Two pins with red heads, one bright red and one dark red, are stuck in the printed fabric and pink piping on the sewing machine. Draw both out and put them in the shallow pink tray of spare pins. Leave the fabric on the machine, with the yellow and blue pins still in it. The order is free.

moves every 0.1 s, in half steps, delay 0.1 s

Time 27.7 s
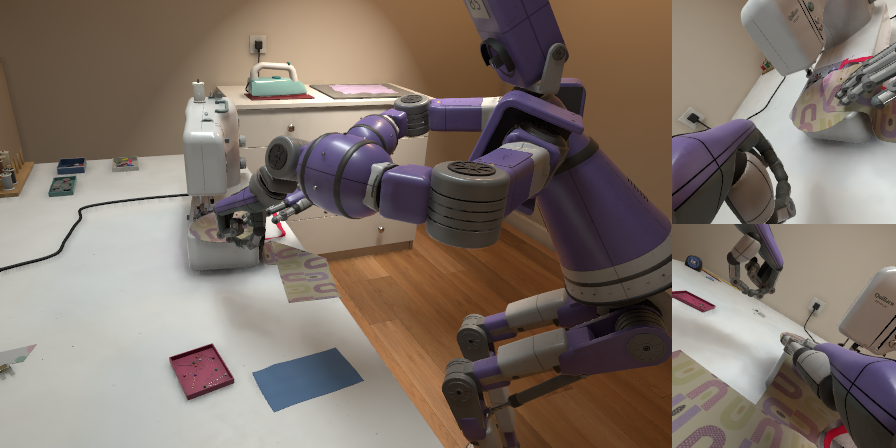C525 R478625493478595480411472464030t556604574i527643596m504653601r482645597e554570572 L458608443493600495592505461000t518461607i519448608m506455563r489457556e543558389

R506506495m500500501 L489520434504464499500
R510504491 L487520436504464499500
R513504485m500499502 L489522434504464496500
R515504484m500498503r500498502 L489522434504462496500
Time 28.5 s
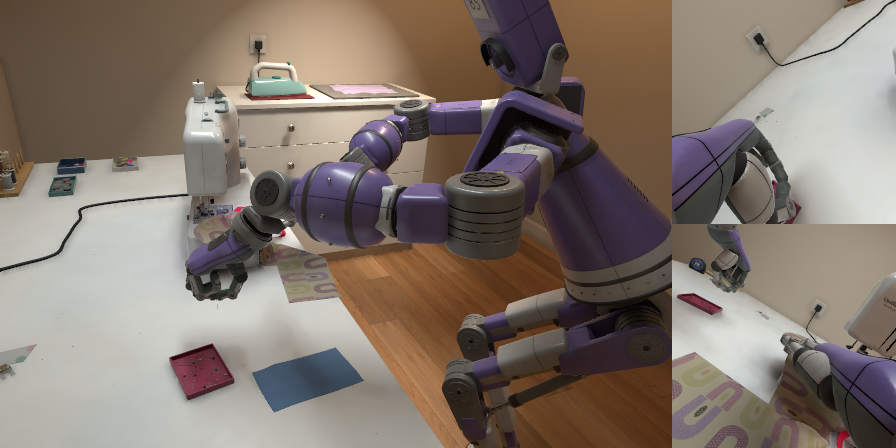C525 R482625489477595480411471464030t556604574i527643596m504654601r482646597e554572571 L453618413499600499599501517000t518461607i519448608m506455563r489457556e546560387

R503510494m501497502 L489546440501478499500
R501512499m501497502r500498503 L491554449500486500500
Rm501497502 L492558461
Rm501497501 L494552476
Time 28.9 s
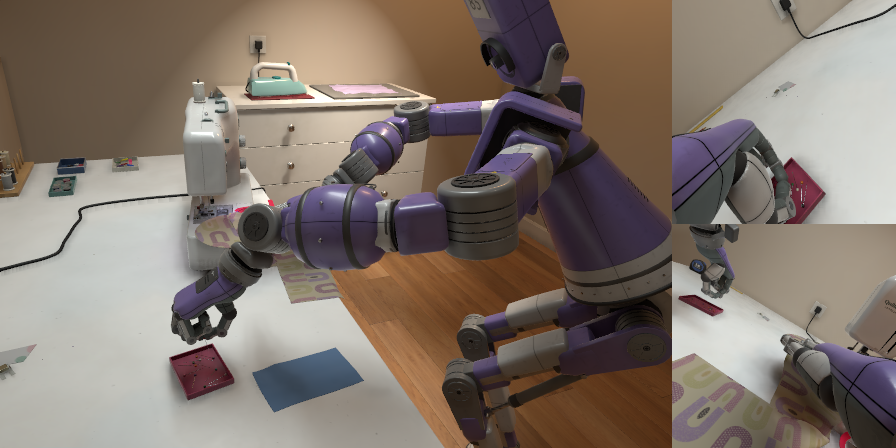C525 R483625488476595479412469464030t556604574i527643596m504654602r483646597e554573571 L451630402500600500596500528000t518461607i519448608m506455563r489457556e544561388

Rr500497503 L498540489
Rm501497500 L500524497
Rr500496504
Rm500496504 L500502500
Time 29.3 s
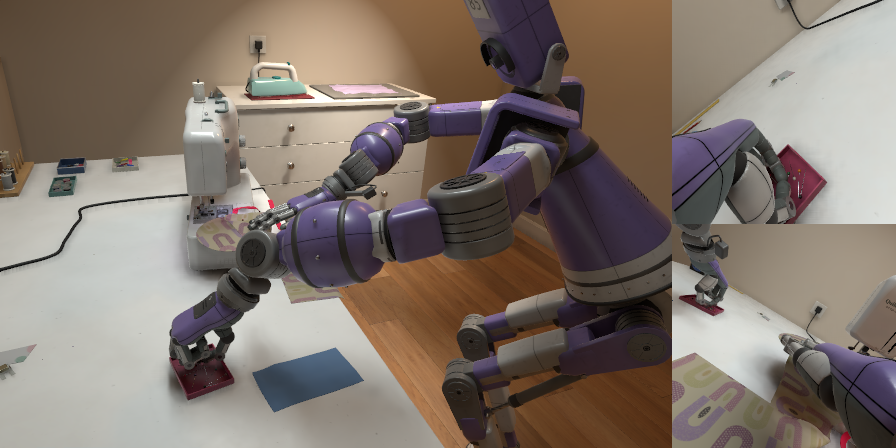C525 R483626488476595479412470464030t556604574i527643596m505654599r483646596e554573571 L451635401500600500596500528000t518461607i519448608m506455563r489457556e543561389

Rm500497503r500495505
Rm499497504r500495506
Rm499497504r500495506
Rm499497505
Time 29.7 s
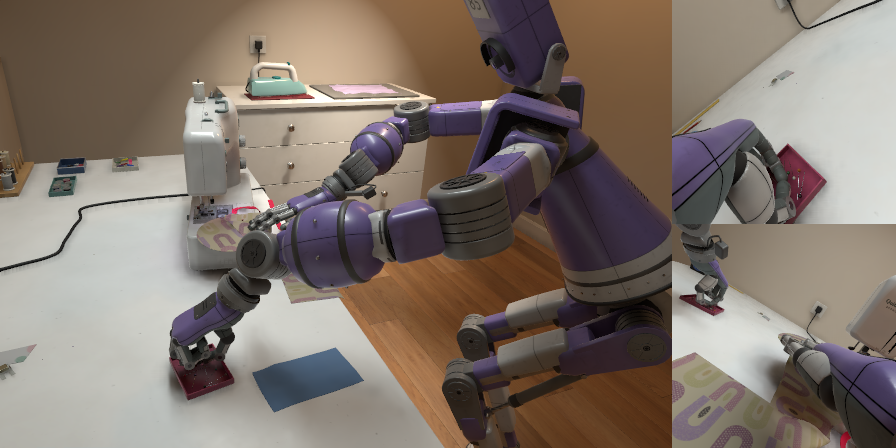C525 R483626488476595479412470464030t556604574i527643596m505654600r482646596e554573571 L451635401500600500596500528000t518461607i519448608m506455563r489457556e543561389

Rm499496506r500494506
Rm499495507r500494506
Rm499496505r500494506
hold
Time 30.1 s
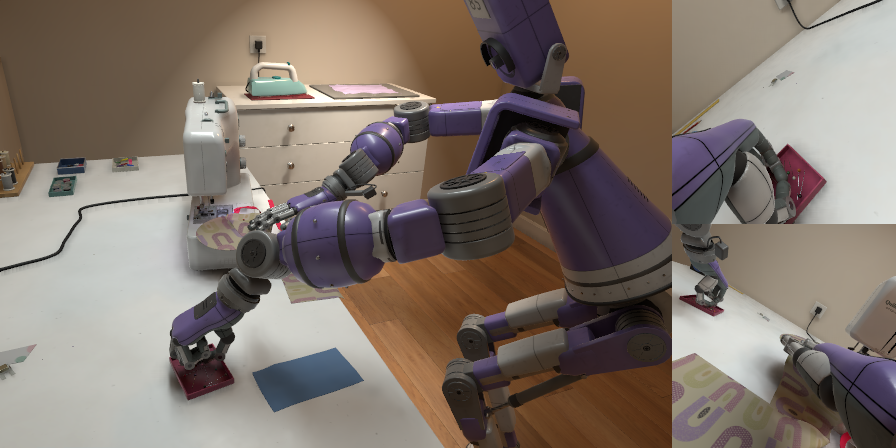C525 R483625488476595479412469464030t556604574i527643596m504654601r482645597e554573571 L451635401500600500596500528000t518461607i519448608m506455563r489457556e543561389

Rr500495506
Lt501496498i501504498
Rm500496505 Lt500499500i500501500
Lt500501500i500499500
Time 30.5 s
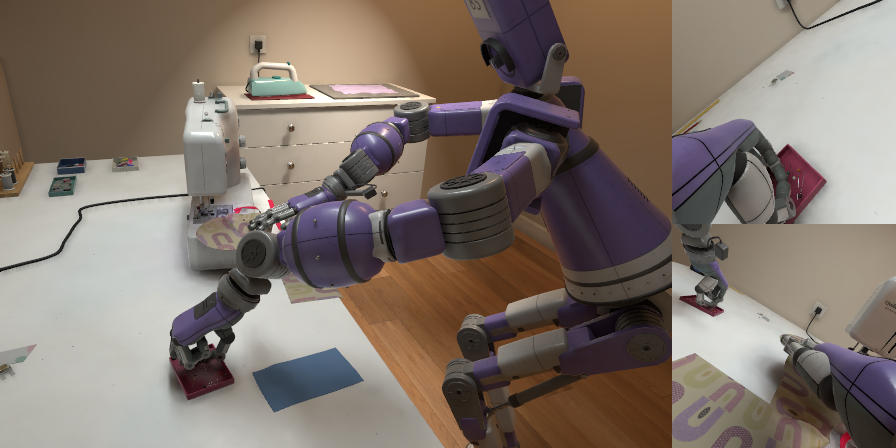C525 R483625488475595479412469464030t556604574i527643596m504654601r482645597e554573571 L451635401500600500596500528000t518462607i519448608m506455563r489457556e543561389

Lt500502500i500498500
Rr500494506 Lt500503500i500497500
Lt500505500i499493500m500502503r500502504
Lt500503500m500502507r500501505
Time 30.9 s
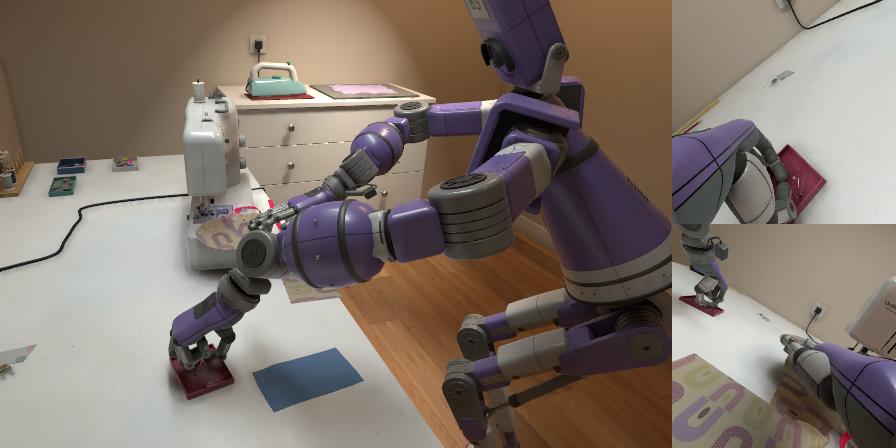C525 R483625488475595479412469464030t556604574i527643596m504654602r482645597e554573571 L451635401500600500596500528000t518465607i519444608m506455563r489457556e543561389

Lm500501508r501501505
Lm500501507r501501506
Lm500500505
Lm500500502r500501504
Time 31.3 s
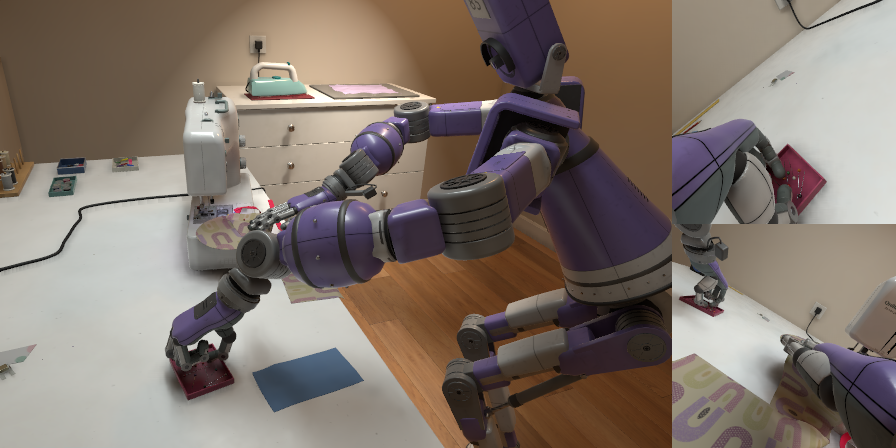C525 R483625488475595479412469464030t556604574i527643596m504654602r482645597e554573571 L451635401500600500596500528003t517466607i518440608m506457572r490459564e543561389

Lm500499502
L499488501
L500460503
L502442520500496500500
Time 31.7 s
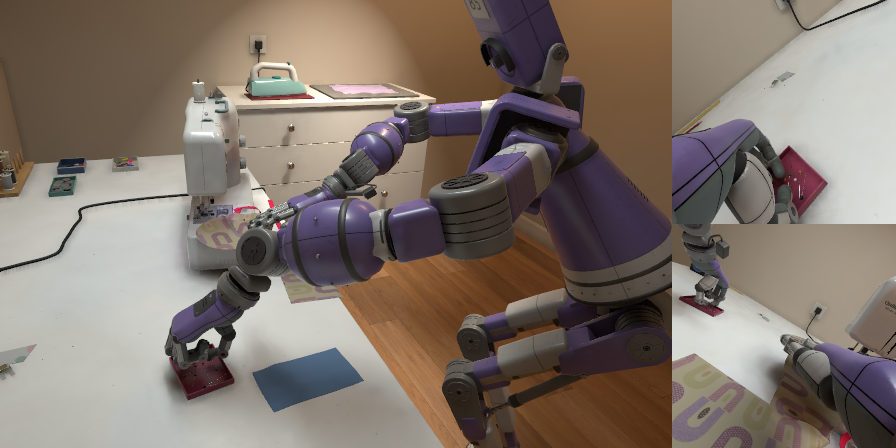C525 R483625488475595479412469464030t556604574i527643596m504654602r482645597e554573571 L451631401500600500596500528003t518466607i518440608m506457574r490460566e544561388

L508444553503494500500
L509452581504492502500
L511462593504490502500
Rr501495506 L513462597504490502500
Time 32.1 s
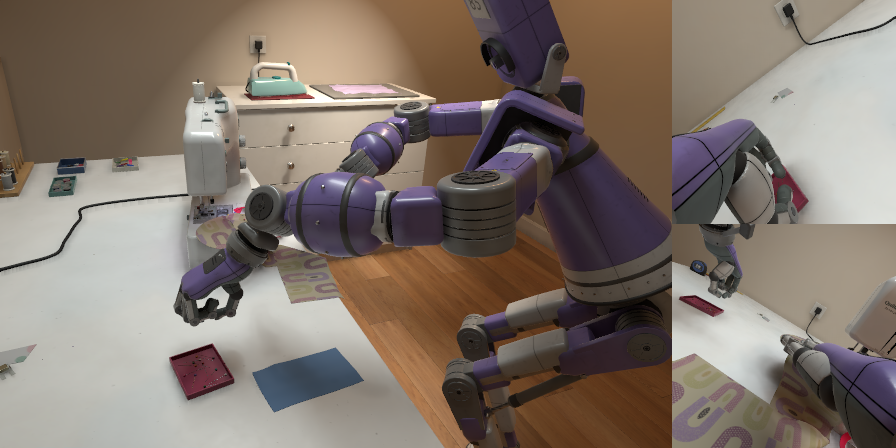C525 R483625488475595479412469464030t556604574i527643596m504654602r482645597e554573571 L453620416498600502594501533003t518466607i518440608m506456574r490460566e544559389

Rm501496505 L513462597504490502500
Re499496496 L513464597504490502500e466490525
L511462598504490502500
Rm500496504 L513466597504490502500
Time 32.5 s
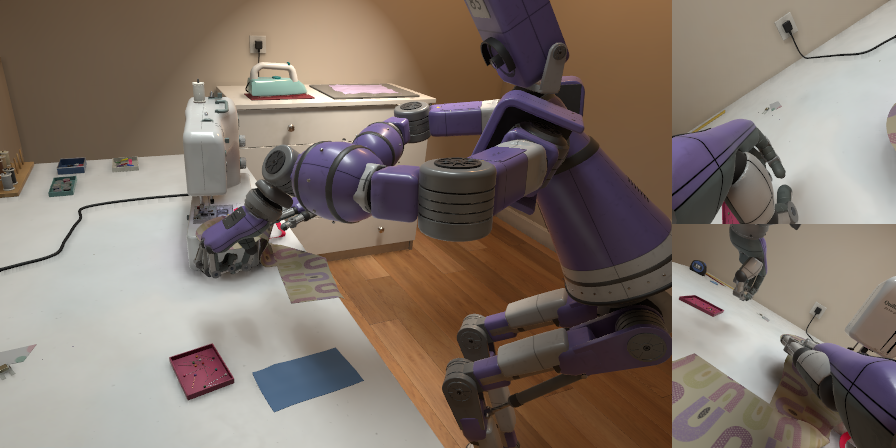C525 R483625488475595479412469464030t556604574i527643596m505654602r483645598e554573571 L456612438496600505591502541003t518466607i518440608m506456574r490460566e537557394

L511464598504490502500
Rr500495505 L510470594503492500500
Rm500495504 L507474594503494500500
L506482595503494500500
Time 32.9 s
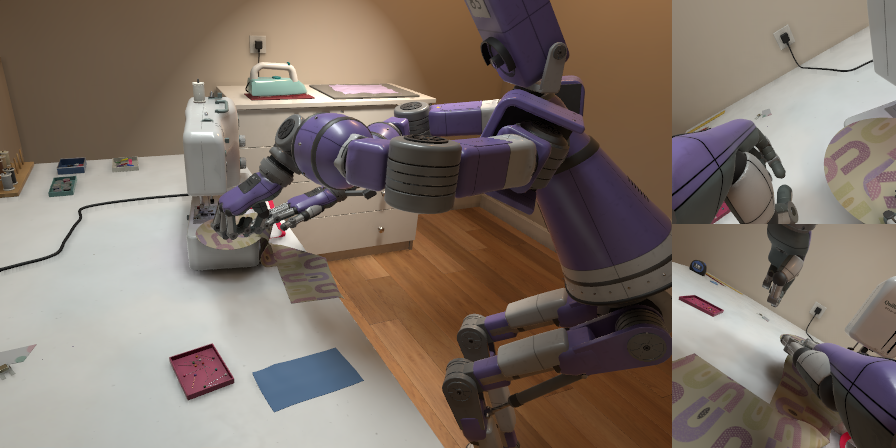C525 R483625488475595479412469464030t556604574i527643596m505654602r483645597e554573571 L459605459494600507588502547003t518466607i518440608m506456574r490460566e527551405

Rr499494505 L501490593501496501500e453488567
L500498589501496501500e457494569
R503510500m500496505 L499502585e463492569
L496506582e467494568
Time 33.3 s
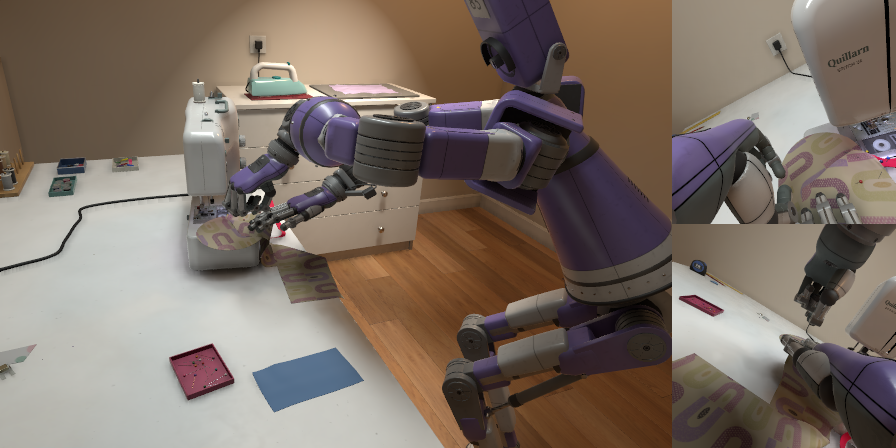C525 R483625488475595479412469464030t556604574i527643596m504653601r482645597e554573571 L459604479493599508587502550003t518466607i518440608m506456574r490460566e517549420

Rr500495506 L494516568e473502560
Rm500495506r500494507 L490526555
Rr500495507 L488534543
L490530531
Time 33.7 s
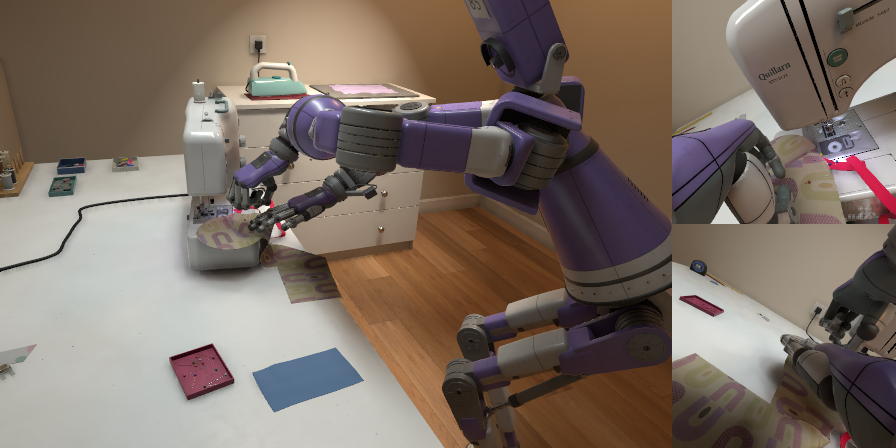C525 R483625488475595479412469464030t556604574i527643596m504653602r482645597e554574571 L457609492494599508587502550003t518466607i518440608m506456574r490460566e512550432

L495516515
Rr500494506
Rr500495505
hold
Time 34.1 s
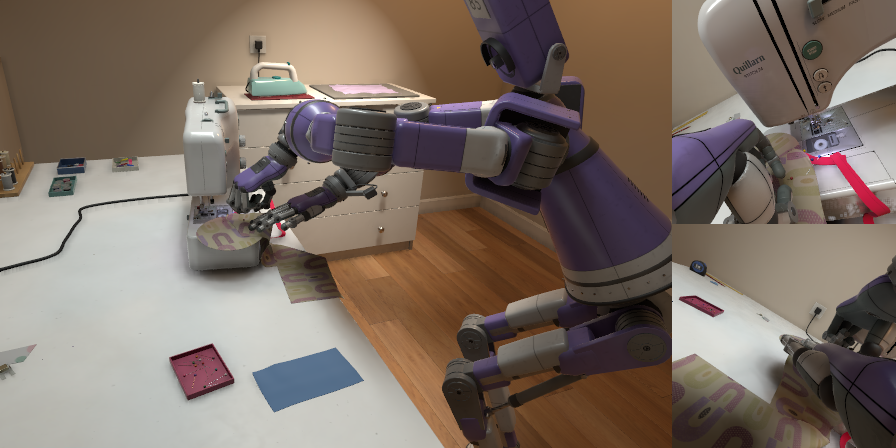C525 R483625488475595479412469464030t556604574i527643596m504653602r482645598e554574571 L457611494493599508587502550003t518466607i518440608m506456574r490460566e512551434

Rr500494505
hold
L499498499
hold
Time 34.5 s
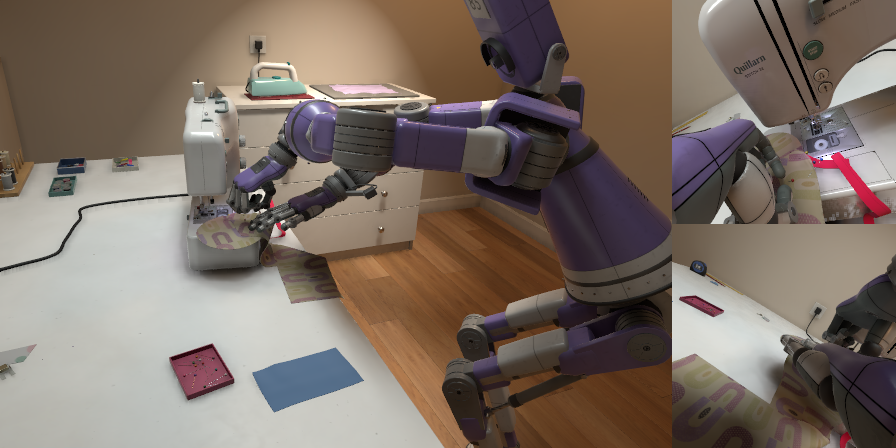C525 R483625488475595479412469464030t556604574i527643596m504653602r482644597e554574571 L457610494493599508587502549003t518466607i518440608m506456574r490460566e512550434

Rm501495505
hold
Rr501495506 L499502499500498500500
hold
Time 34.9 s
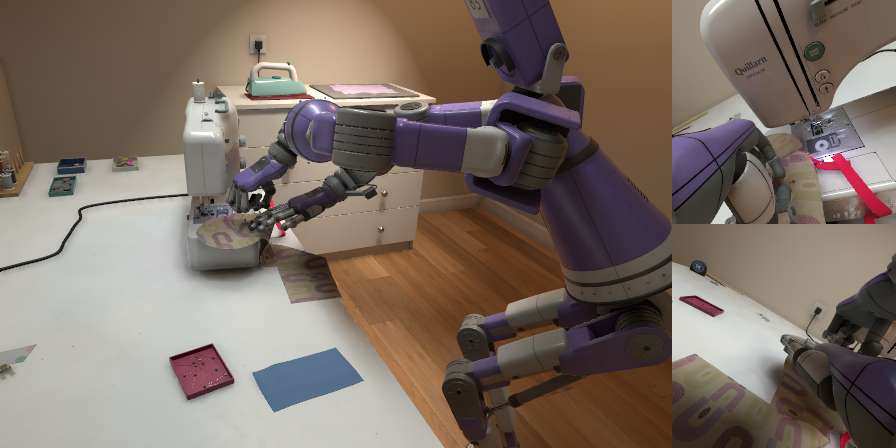C525 R483625488475595479412469464030t556604574i527643596m504653602r482644597e554574571 L457610494493599508587502550003t518466607i518440608m506456574r490460566e512550434

hold
Rr500495506 L499500501
hold
L496504501501500501500
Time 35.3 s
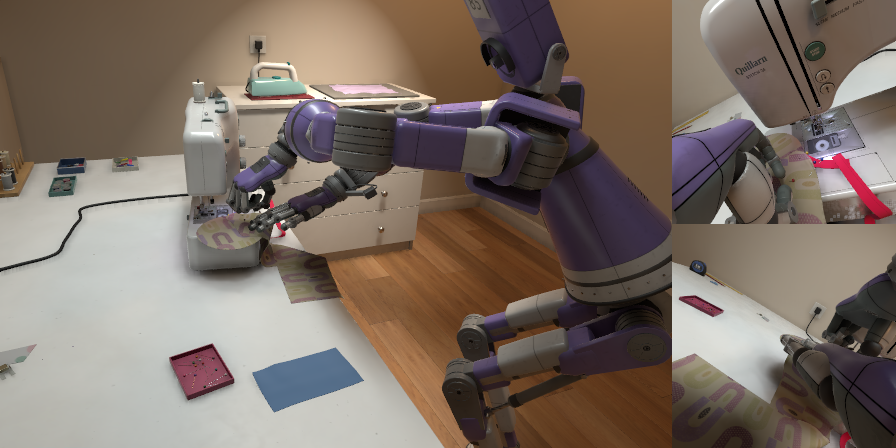C525 R483625488475595479412469464030t556604574i527643596m505653602r483645598e554574571 L457610494493599508586502550003t518466607i518440608m506456574r490460566e512550434

L490512498503500503500
Rm500496505 L486518497504500504500
L486518499
L490516501501500501500
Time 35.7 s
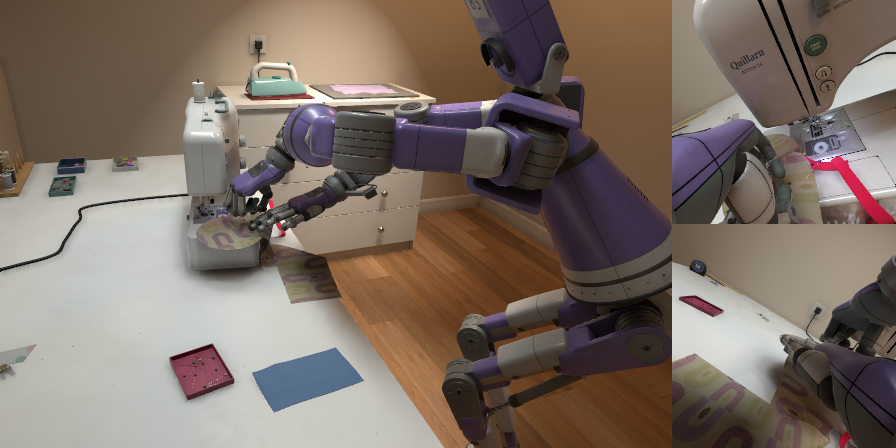C525 R483625488475595479412469464030t556604574i527643596m505654602r482645598e554574571 L454613494491599510586503550003t518466607i518440608m506456574r490460566e511552434

Rr500495505 L496514501
L499514499
L499512499
L500508500
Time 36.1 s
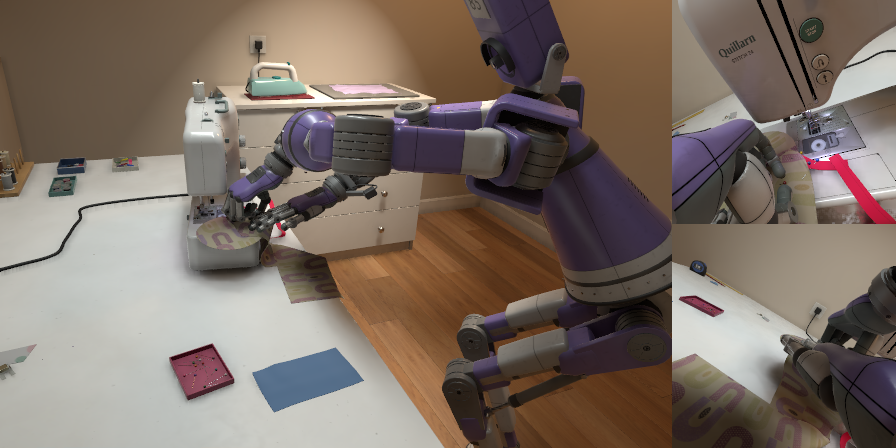C525 R483625488475595479412469464030t556604574i527643596m504654602r482645597e554574571 L454616494490599510586503550003t518466607i518440608m506456574r490460566e511553434

hold
Li500500499
hold
hold
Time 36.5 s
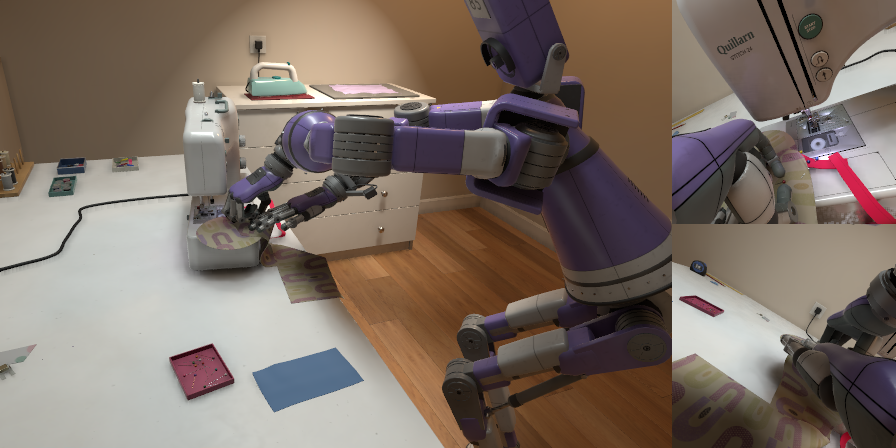C525 R483625488475595479412469464030t556604574i527643596m504654602r482645597e554574571 L454616494490599510586503550003t518466606i518440608m506456574r490460566e511553434

Rm500495505
Lt500498500i500503500
Lt500496500i501504500
Li501504500
Li501505500
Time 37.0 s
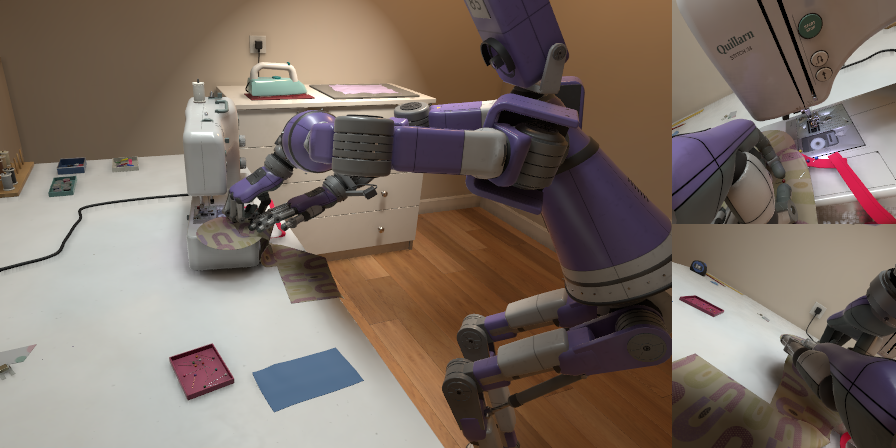C525 R483625488475595479412469464030t556604574i527643596m504654602r482645597e554574571 L454616494490599510586503550000t518464606i519443608m506456574r490460566e511553434

Lt500498500i500504500
Rm500495506 Li500504500
Lt500498500i500504500
Lt500497500i501504499
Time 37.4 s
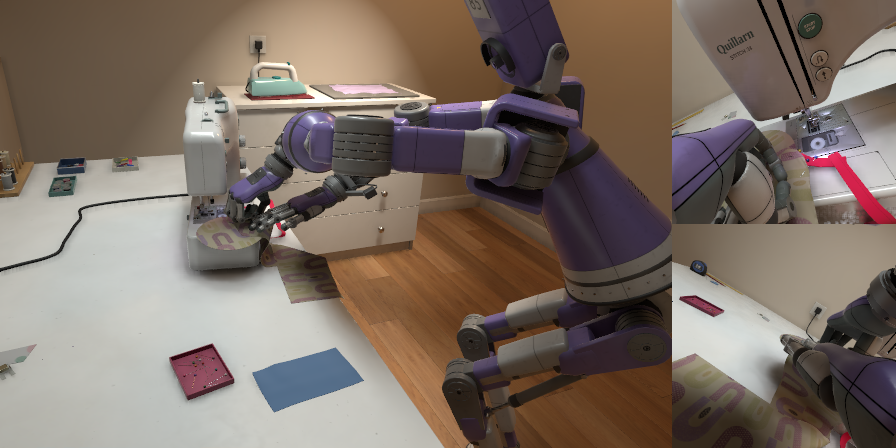C525 R483625488475595479412469464030t556604574i527643596m504654602r482645597e554574571 L454616494490599510586503550000t518462606i519447608m506456574r490460566e511553434

Lt500501500i500501500
Lt500497498i500503498m500500499r500500499
Lt500496498i500504498m500500497r500500497
Li501504498
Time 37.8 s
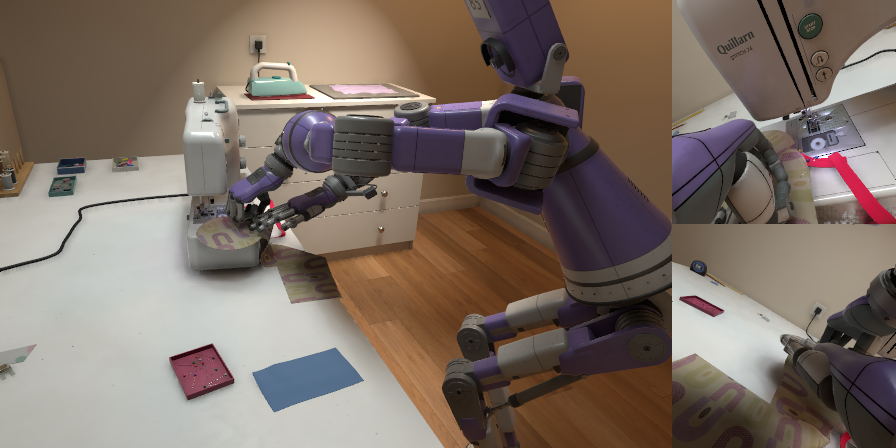C525 R483625488475595479412469464030t556604574i527643596m504654602r482645597e554574571 L454616494490599510586503550000t518462606i519448608m506456573r490460565e511553434

Rm500494505 Lm500500497r500500497
Lm500500497r500500497
Rr500495506 Lm500500497
Lm500500497r500500497
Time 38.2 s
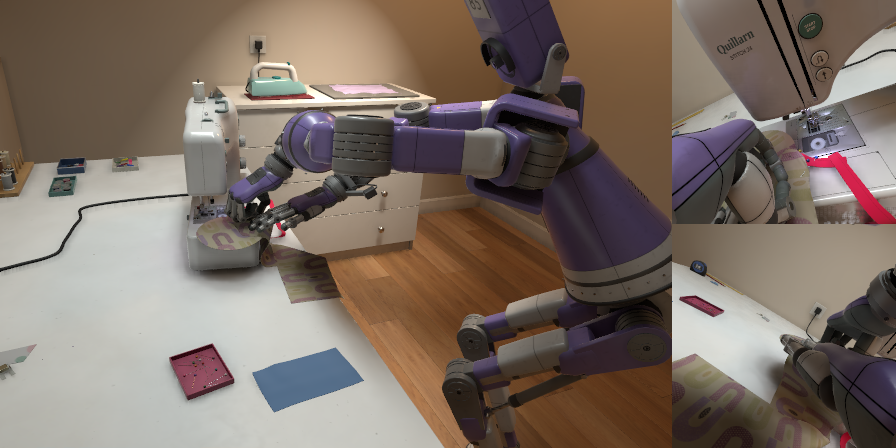C525 R483625488475595479412469464029t556604574i527643596m504653602r482645597e554574571 L454616494490599510586503550000t518462606i519448608m507456570r490460561e511553434

hold
Rm500495506 L497498500499500501500t501495498i501505497m500500497r500499498
Rr500495505 L500490500498500504500t501494497m500500497r500499498
L503480500495500507500i501506497m500500497
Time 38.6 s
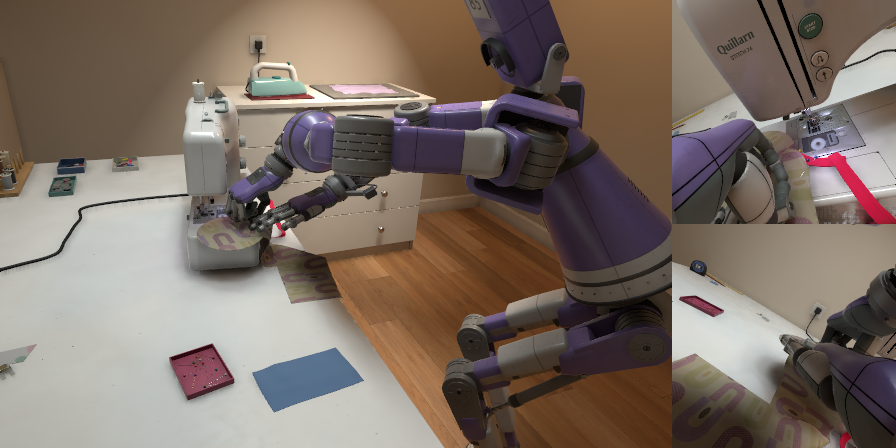C525 R483625488475595479412469464029t556604574i527643596m504653602r482645598e554574571 L454616494490599510586504550000t518462606i520448608m507456566r490459558e511553434

L506474497490498512500m500499498r500499498
Rr500495505 L507476496485498513500
Rm500495505 L507476496483498511500
L506476497481498503500
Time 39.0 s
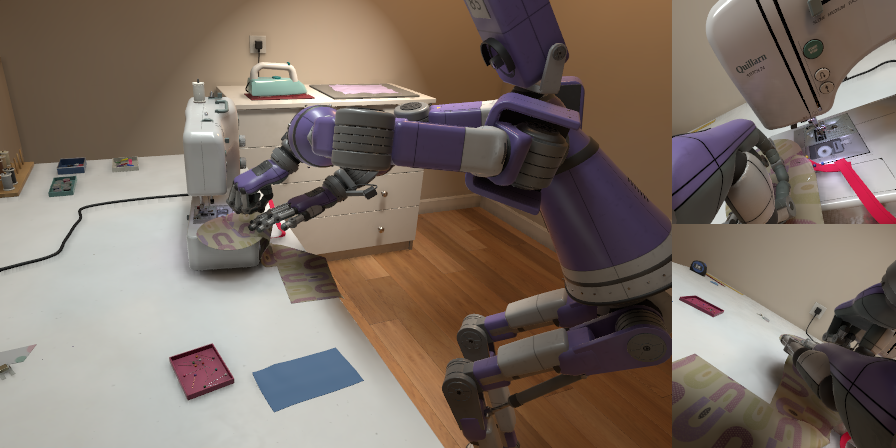C525 R483625488475595479412469464030t556604574i527643596m504653602r482645598e554574571 L455610493481598501585516550000t518462607i520448608m507455564r490458556e511550436

L504476499479500498500
L501474499478500496500e496488525
Rm500496506 L503474500479500495500
L503482500485500495500
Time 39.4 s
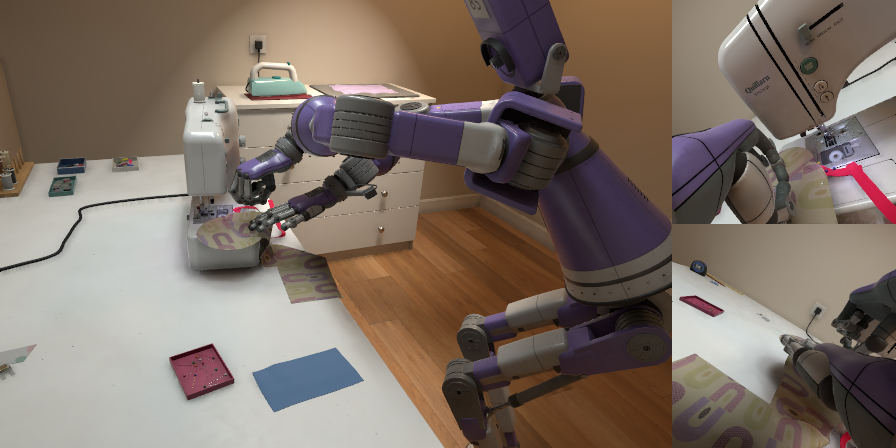C525 R483625488475595479412469464030t556604574i527643596m504653602r482645597e554574571 L456604492482597486585523548000t518462607i520448608m507455564r490458556e511546441

L500492500
hold
Rm501495505
Rm501496504
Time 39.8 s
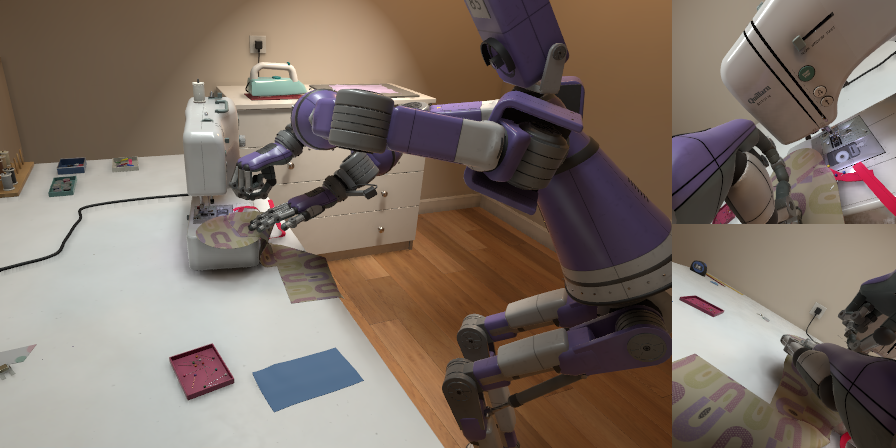C525 R483625488475595479412469464030t556604574i527643596m504654602r482645598e554574571 L457602491483597481585524546000t518462607i520448608m507455564r490458556e511546442

Rm501496504
Rm501495504
Rm501495504 L499502501
Rm501497501r499496504
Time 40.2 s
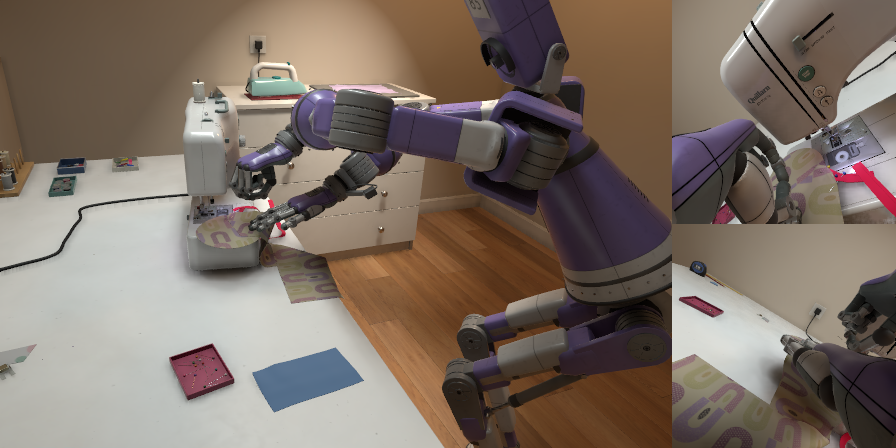C525 R483625488475594479412469464029t556604574i527643596m504652603r483644598e554574571 L457602492483597481585524546000t518462607i520448608m507455564r490458556e511546443

Rm501495503r499497503
Rm501497500
hold
Rm500496503
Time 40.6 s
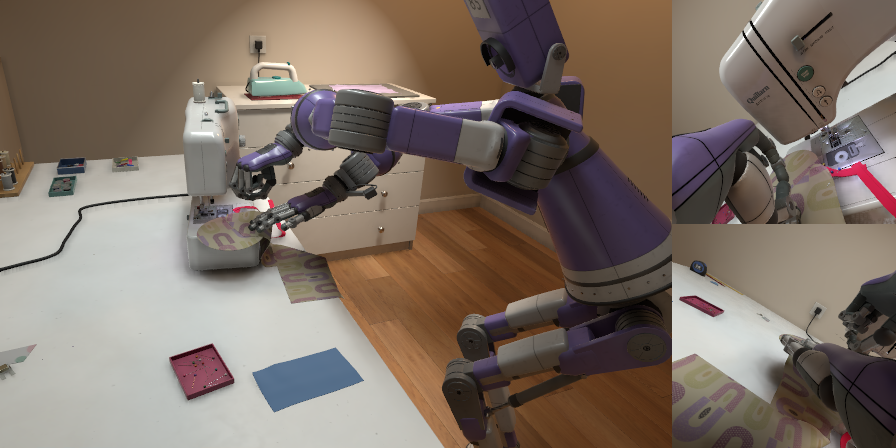C525 R483625488475595479412469464029t556604574i527643596m505653601r482645597e554574571 L456603492483597481585524546000t518462607i520448608m507455564r490458556e511546443

Rm500495505
Rm500496505
L499502499
Rm500495506r500495506 L503498473503502497500
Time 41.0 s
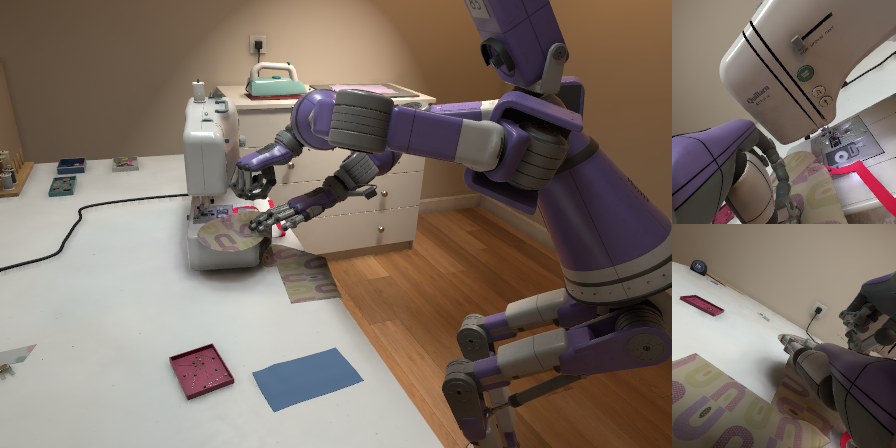C525 R483625488476595479412469464029t556604574i527643596m505653600r482645597e554574571 L456603492483597481585524546000t518462607i520448608m507455564r490458556e511546443

Rm500495507 L509494430506508492500
R500506500m499494507 L509492400509510489500
R500504500m499495507 L509496397512510489500
R497504503m499497505 L505504398510510491500
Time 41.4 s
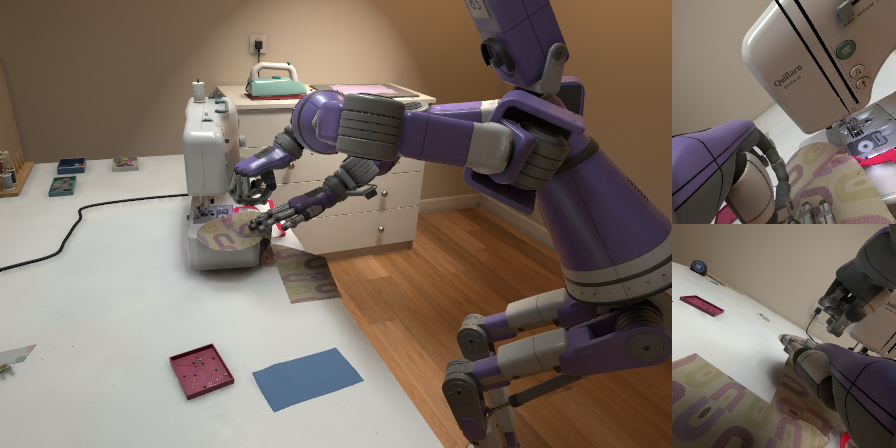C525 R483625488475595479412469464029t556604574i527643596m505653602r482645598e554573571 L458601476488598487589517543000t518462607i520448608m507455564r490458556e517545421

R494504503 L499514398506508492500
R490506504 L492522402505506493500e549530420
R484506506m500497503 L487528403504504496500e548534431
R480506508r500497503 L486530402504504496500
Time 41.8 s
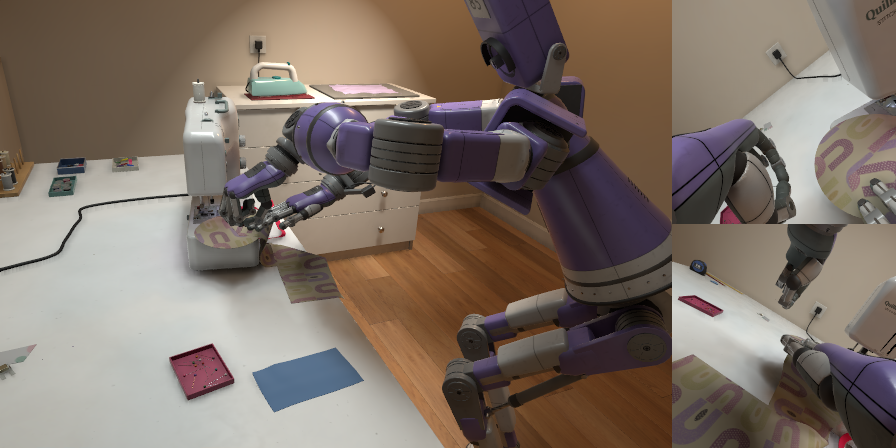C525 R481625488476595479412470464029t556604574i527643596m504653604r483644599e554572570 L458605454493599493592509538000t518462607i520448608m507455564r490458556e528551403

R480508508r499497502 L487530403503504494500
R483508508m499496503r499498502 L486530405504504496500
R484508509m499497502r499499501 L485532403504504496500
R487504506m499497502r498499501 L486532405503504497500
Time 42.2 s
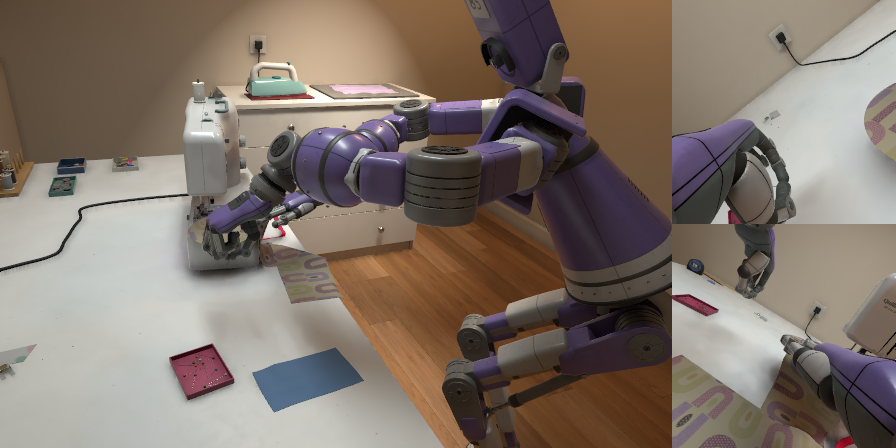C525 R477624490476595479412469464029t556604574i527643596m505651605r483643599e553571569 L455612433496600496594505535000t518462607i520448608m507455564r490458556e538556393

R496496504m499497501r498499500 L486532407503504497500
R501482504m499501496r499500500 L487534406503502497500
R508468506m499500497r500502498 L488534413503502497500
R527462518500502497500m500504494 L491538425503502497500
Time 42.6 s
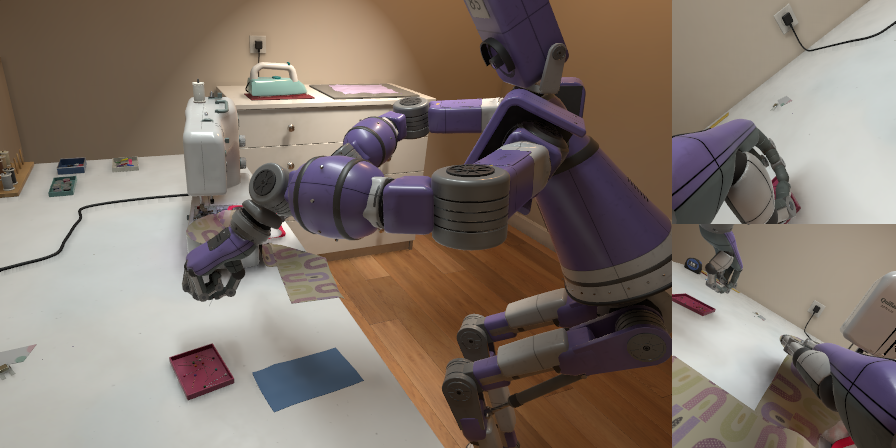C525 R477622491477595479411471464028t556604574i527643596m504650605r481643600e553568570 L452619413499600499594502533000t518462607i520448608m507455564r490458556e544559388

R551468535501504499500m500503498r501502498 L491542440501502499500
R567474544501506499500 L492550450
R573476547500506500500 L495554459
R573476547499506499500 L497548473
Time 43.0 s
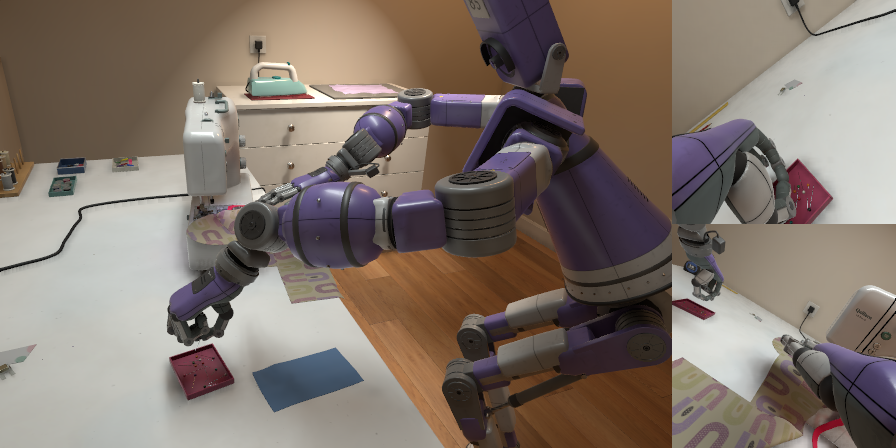C525 R488615498477595481410471467030t556604574i527643596m504654601r482645597e559565583 L450629400500600500595500532000t518462607i520448608m507455564r490458556e544560388

R570476547500506497500 L499536490
R570478547501504499500e541478554 L500520500
R570476547501504499500 L501510499
R552482534501504499500
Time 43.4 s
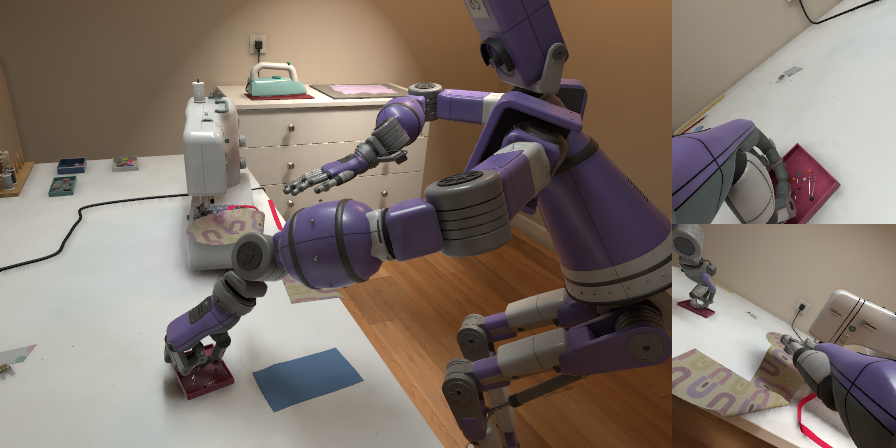C525 R504609509476595482409471470030t556604574i527643596m504653601r482645597e569561596 L450636397500600500595500532000t518462607i520448608m507455564r490458556e543561389

R522494515 L500500500
hold
R500502500499500499500
hold
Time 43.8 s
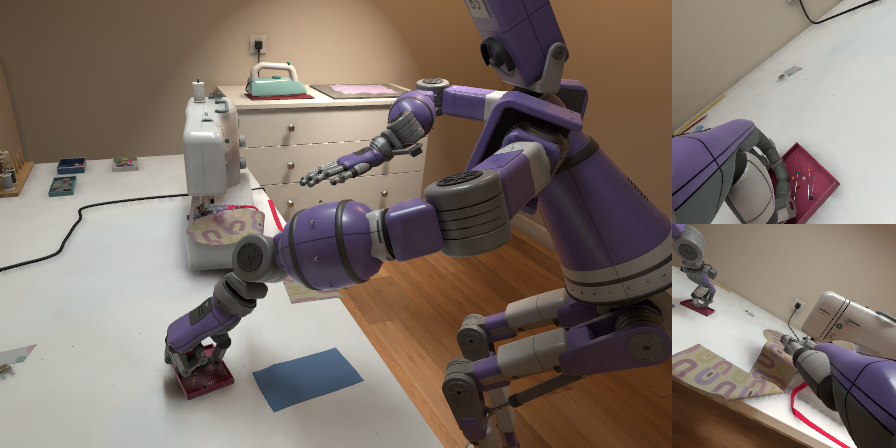C525 R509608512476595482408472472030t556604574i527643596m504653601r482645597e571561598 L450636397500600500595500532000t518462607i520448608m507455564r490458556e543561389

hold
hold
Lt500496498i500504498m500500499r500499500
Lt500499499i500501499m500500499r500499500
Lt500501500i500499500m500500501r500501500
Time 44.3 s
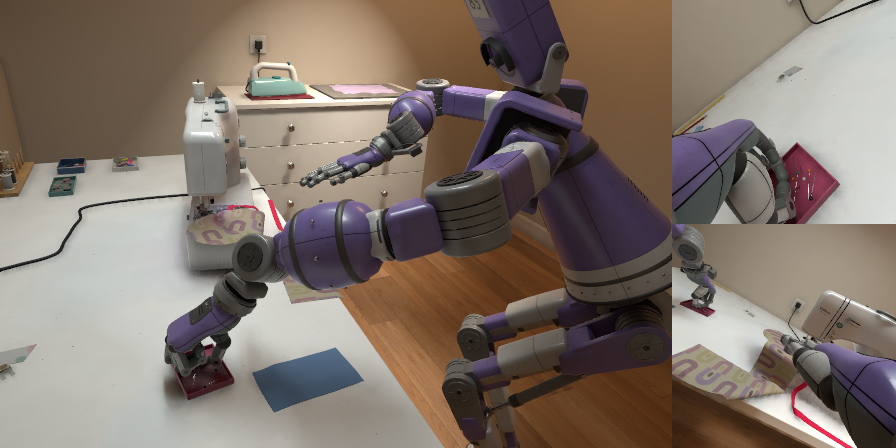C525 R509608512476595482408472472030t556604574i527643596m504653601r482645597e571561598 L450636397500600500595500532000t517462607i520448608m507455563r490457556e543561389

Lt500502500i500498500m500500501r500501500
Lt500503500i500497500
Lt500506500i499492500m500501503r500501503
Lt500509500i498488500m500501506r500501505
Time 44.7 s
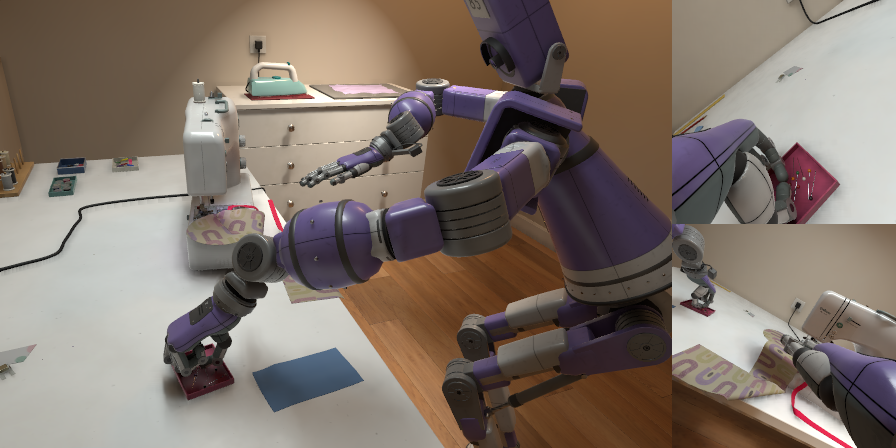C525 R509608512476595482408472472030t556604574i527643596m504653601r482645597e571561598 L450636397500600500595500532000t517465606i520445608m507455564r490458557e543561389

Lt500507500m500500506r500500507
Lt500503500i498495500m500500506r500501506
Lm500500505r500501505
hold
